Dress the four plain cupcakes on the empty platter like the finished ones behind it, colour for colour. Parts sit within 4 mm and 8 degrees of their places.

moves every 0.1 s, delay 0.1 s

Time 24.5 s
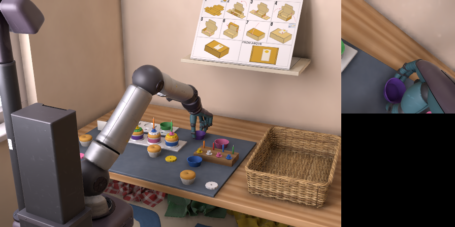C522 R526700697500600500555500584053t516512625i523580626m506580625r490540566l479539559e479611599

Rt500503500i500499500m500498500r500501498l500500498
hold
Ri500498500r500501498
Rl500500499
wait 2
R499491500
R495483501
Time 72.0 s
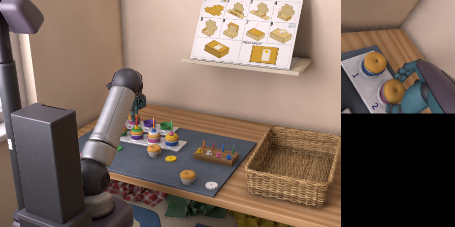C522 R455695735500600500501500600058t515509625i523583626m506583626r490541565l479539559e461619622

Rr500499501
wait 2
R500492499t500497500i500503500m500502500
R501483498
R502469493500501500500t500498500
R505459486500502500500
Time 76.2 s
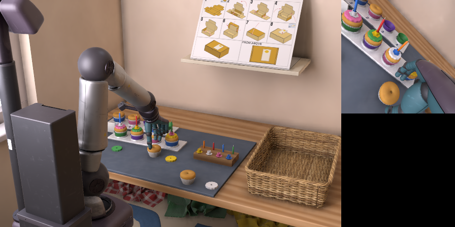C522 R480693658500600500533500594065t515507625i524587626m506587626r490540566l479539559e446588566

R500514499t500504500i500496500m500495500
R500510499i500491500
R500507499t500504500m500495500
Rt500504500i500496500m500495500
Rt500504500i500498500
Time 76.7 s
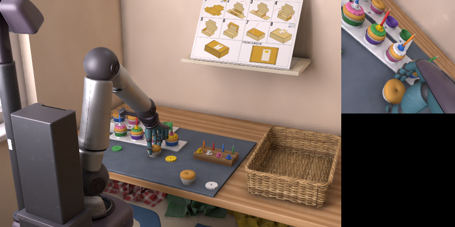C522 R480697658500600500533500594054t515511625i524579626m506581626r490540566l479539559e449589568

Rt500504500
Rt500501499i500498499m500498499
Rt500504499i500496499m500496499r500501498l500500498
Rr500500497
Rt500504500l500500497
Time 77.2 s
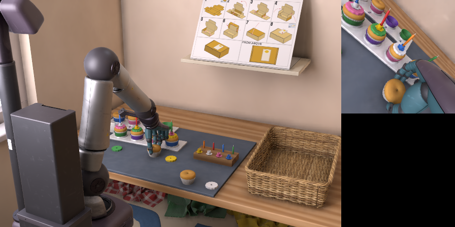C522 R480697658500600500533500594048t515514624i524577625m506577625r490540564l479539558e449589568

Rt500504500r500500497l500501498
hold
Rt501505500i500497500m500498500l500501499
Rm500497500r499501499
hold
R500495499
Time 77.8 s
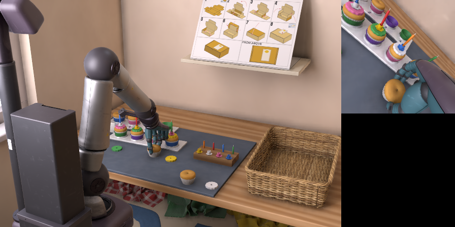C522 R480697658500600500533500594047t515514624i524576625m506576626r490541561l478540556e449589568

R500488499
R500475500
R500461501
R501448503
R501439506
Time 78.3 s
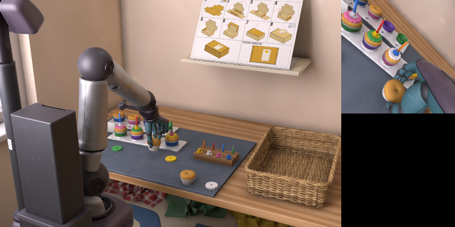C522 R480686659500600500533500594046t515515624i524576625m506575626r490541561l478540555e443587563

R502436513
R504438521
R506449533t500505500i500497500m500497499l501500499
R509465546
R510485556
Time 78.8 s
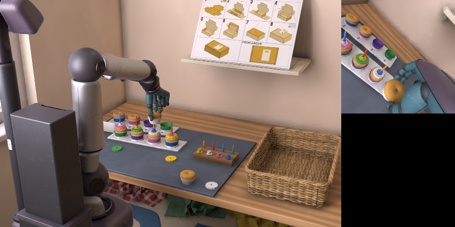C522 R482662669500600500533500595045t515515625i524575625m506575625r490541561l479540555e443587564

R511505561t499503500
R510520561i500498500m500499500l500500501
R509530558t500502500i500499500r500500501e538522553
R509535555r500500502l500499502
R509538554t501502500
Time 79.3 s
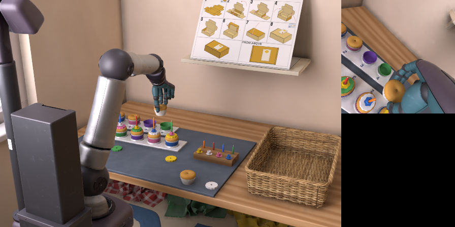C522 R487668692500600499533501594045t515515625i524575626m506575625r490541561l478540556e458593580

R508538552t501501500r500500502
R508537550l501500501
R507531542
R506523532
R504513521r500500501l500500501
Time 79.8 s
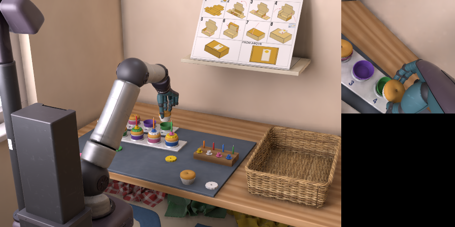C522 R491684715500600500533501594045t515514625i524575626m506575625r490541564l479539558e468607604

hold
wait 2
Rt500501500
hold
R500500499
R499505499
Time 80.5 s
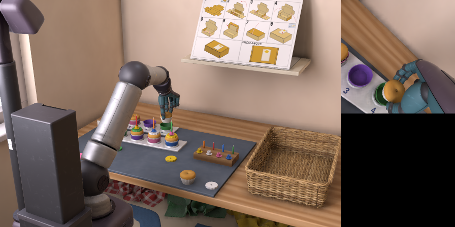C522 R492686718500600500533500594045t515514625i524575626m506575625r490541564l478539558e469609607

R499510500
R499515500
R500517500
R500517499
R501514499
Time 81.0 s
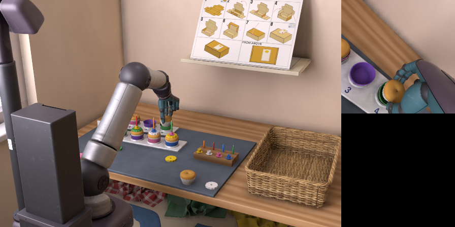C522 R491691718500600500533500594046t515514625i524575626m506575625r490541564l478539558e469611608

R501510499
R500506499
Rt500501500i500499500m500499500
Rt500499500i500501500m500501500
Rt500496500i500504500m500504500
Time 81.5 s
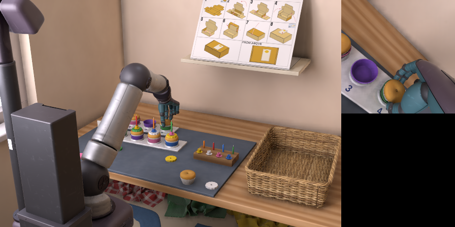C522 R491695718500600500533500594046t515514625i524575626m506575625r490541564l478539558e469612609

Rt500494500i500506500m500506500
Rt500494500i500509500m500511500r500500501
Rt500498500l500500501
Ri500504500m500504500r500499501
R501499499
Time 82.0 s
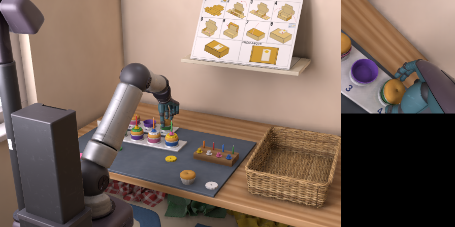C522 R491695718500600500533500594061t515509625i524585626m507585625r490540566l478539559e469612609

hold
Rm500499500
Rl501500500
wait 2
R500491499t500497500i500503500m500503500
R500482498
R501466496
R502454490500501500500
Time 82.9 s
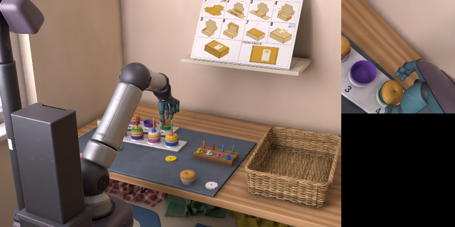C522 R491690718500600500533500594066t515506625i524587626m507587625r490540566l479539559e469610608

R504448478
R507450464500501500500
R510461450
R512472440500501500500e495472448
R512484435
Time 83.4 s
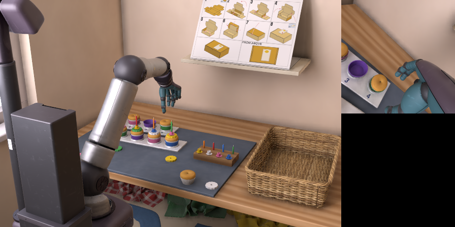C522 R494673705500600501534499594066t515506625i524587626m507587625r490540566l479539559e466602597

R513492433500501500500
R513499433
R513504432499502500500
R513507432
R513509433
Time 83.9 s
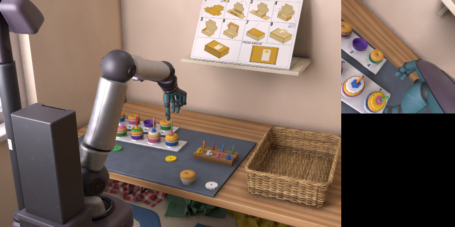C522 R499671674501600501536499593066t515506625i524587626m507587625r490540566l479539559e457591571

R513511433500501501500
R513513434
R513514434500502500500
R513515434
R513516434499501500500
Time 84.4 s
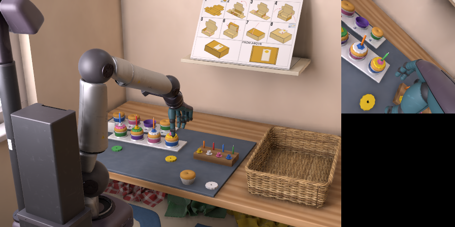C522 R504677646500600501538499593066t515506625i524587626m507587625r490540566l479539559e443587559

R513517434
R513517435500501500500
R512518435500501500500
R512518438
R511517442
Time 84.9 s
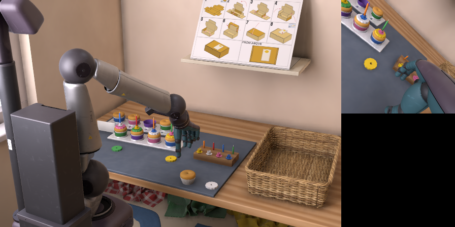C522 R508684619500600501539499592066t515506625i524587626m507587625r490540566l479539559e433587559

R509513453499501500500
R507509466
R504505481
hold
R500501497500500500500
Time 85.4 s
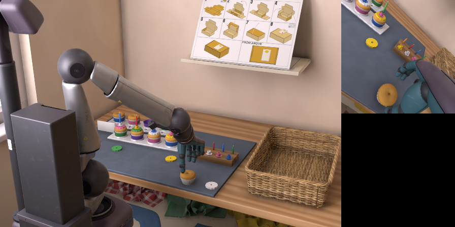C522 R511688605500600500540500592066t515506625i524587626m507587625r490540566l479539559e433587559

hold
hold
hold
R500505500
R500510500
R500516500
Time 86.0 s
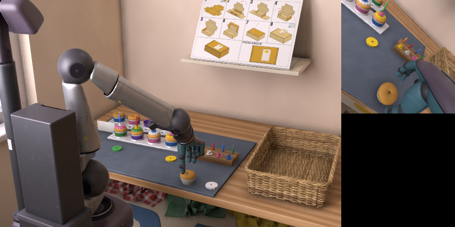C522 R511689605500600500540500592066t515506625i524587626m507587625r490540566l479539559e434587559

R500518500
R500517500
R500515499t500504500i500495500m500495500
R500510499t500509500i500491500
R500507499i500496500m500495500
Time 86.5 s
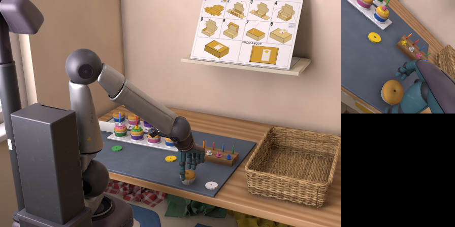C522 R511696605500600500540500592062t515508625i524585626m507585625r490540566l479539559e440587558

Rt500503500i500495500m500495500
Rt500498500i499500500m500499500
Rt500502499i499496499m500498499r500500499l500500499
Rt500504499m500498499r500501498l500500498
Rm500498500r500500497l500500497
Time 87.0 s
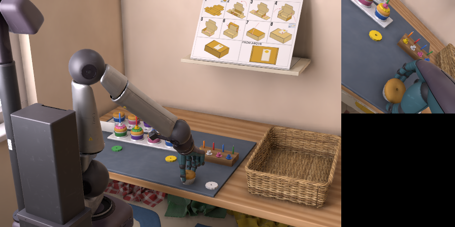C522 R511697605500600500540500592051t515514624i523579625m506580625r490540565l479539559e441587558

Rt500504500i500497500m500498500r500500497
Rr500500497l500501498
Rm500498500r500501498
Ri500497500
Rt500504500m500498500
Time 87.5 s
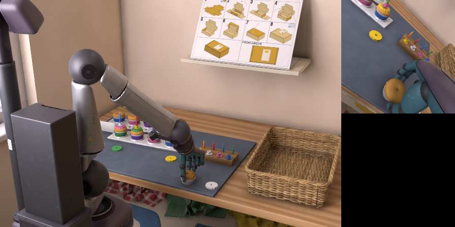C522 R511697605500600500540500592048t515515624i524577625m506578625r490541561l478540555e440587558

Ri500497500
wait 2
R500492500
R500482501t501505500i500496500m500498500
R498466506
R495454512
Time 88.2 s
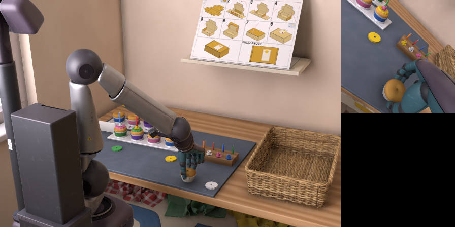C522 R511692606500600500540500592046t515516625i524576626m507577625r490541561l478540555e436587559

R491447524
R487448536t501504499
R483456547t501503499i499498499e477502504
R481464555t501502500r500500501l501499500e488501502
R479473560t500502500l501499501e499500500
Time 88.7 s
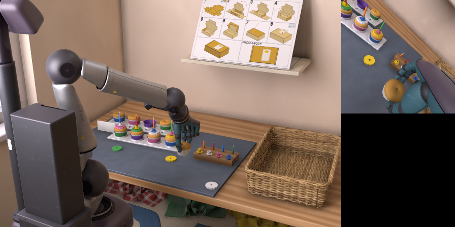C522 R506674619500600500540500592045t516516624i524576625m507577625r490541561l478540555e425588560

R478478563t500504500
R478484564i500498500
R477487565t500505499i500497500r500500499l500500499
R477491565m500498499
R477492566
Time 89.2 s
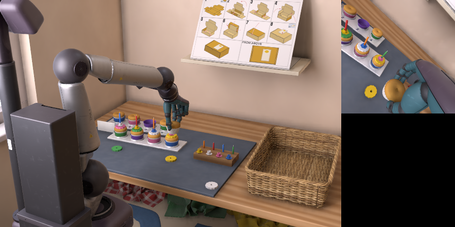C522 R497665649500600499540501592044t516517624i523576625m506576625r490541561l479540555e434587559

R477495567
R477497567
R477501567
R477504566
R477507566
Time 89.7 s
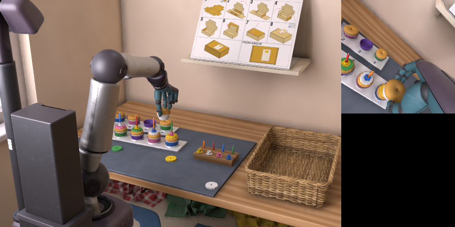C522 R488665678500600500540500592044t515517624i523575625m507576625r490541561l479540555e458591568

R477509566
R477512565
R477516563
R478521561
R479527559
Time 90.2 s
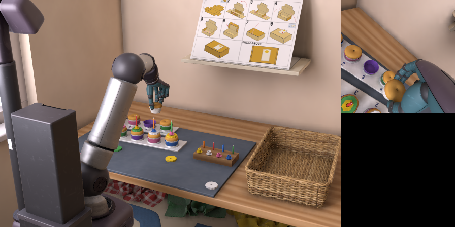C522 R479670706500600500540500592044t515517624i523575625m507576625r490541561l479540555e467600593

R480532554
R483536548e500534550
R487532535
R492525523t500503500m500499500
R496514511
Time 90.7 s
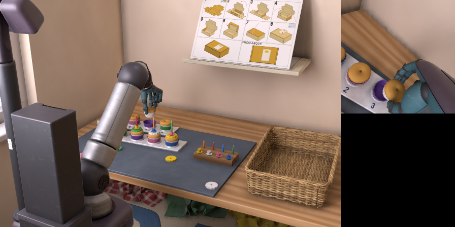C522 R473684725500600500540500592043t515517624i523575625m507576625r490541561l479540555e467613612

hold
hold
Rt500502500i500498500r500500501l500500501
Rm500500501
Rt500501500i500499500r500500502
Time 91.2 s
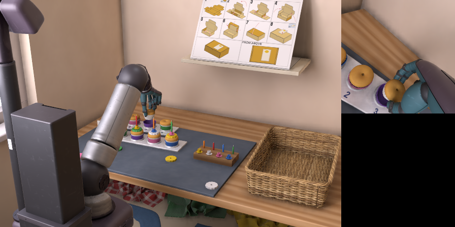C522 R473686726500600500540500592044t515516624i523575625m507576625r490540562l478540556e467614613

R501502499l501500501
R501507499l501500501
R502513499r500500501l500500501
R501516499l500500501
R501517499r500500501
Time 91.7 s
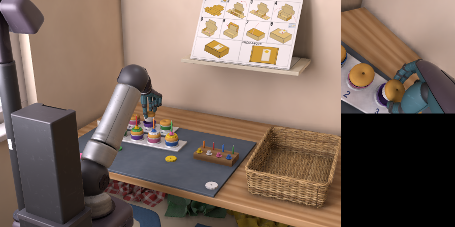C522 R473690727500600500540500592045t515516624i524575625m507576626r490540563l479540557e467615614

R500515499t500501500
R500511499
R500508498l500500501
Rt500501500
R501502499t500501500i500501500l500500499
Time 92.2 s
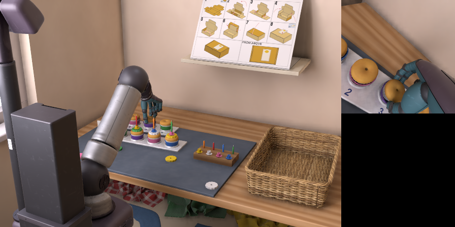C522 R473695727500600500540500592045t515516624i524575625m507576626r490540564l478540558e467616615

R501500499t500498500i500502500m500502500l500500499
Rt500496500i500505500m500505500
Rt500492500i500508500m500509500l500500501
Rt500495500m500507500r500500501
hold
